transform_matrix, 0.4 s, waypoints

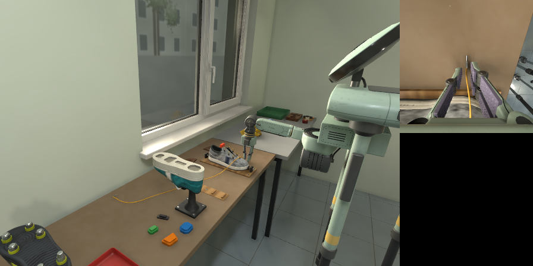R 640 -321 795, 0 0 -100, -100 0 0, 18. Base. Camera 157 1003 1439, 51 -79 -33, -83 -55 3
matrix: 0.004 -1.000 -0.002 0.640 -1.000 -0.004 0.005 -0.321 -0.005 0.002 -1.000 0.795; gripper: 0.018
base: 0.000 0.000 0.000

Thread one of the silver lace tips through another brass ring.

matrix: 0.013 -1.000 0.007 0.639 -1.000 -0.013 -0.004 -0.313 0.004 -0.007 -1.000 0.779
